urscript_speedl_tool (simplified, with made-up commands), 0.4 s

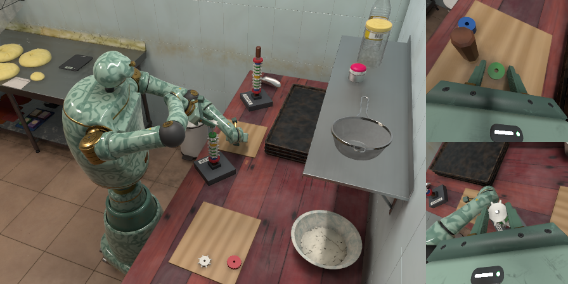R -48 1002 1277, 72 68 14, 13 7 -99, 37. L 86 1292 1490, 12 70 70, 98 1 -17, 47. Base. Camera 2120, -3 66 75, 100 4 0

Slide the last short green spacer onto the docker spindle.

right: speedl(in_tool([-0.011, 0.000, 0.011, 0.00, 0.00, 0.00]), a=5)
right: rq_move(175)
left: speedl(in_tool([0.000, 0.000, 0.000, 0.00, 0.00, 0.00]), a=5)
left: rq_move(147)
set_base([0.000, 0.000, 0.000])
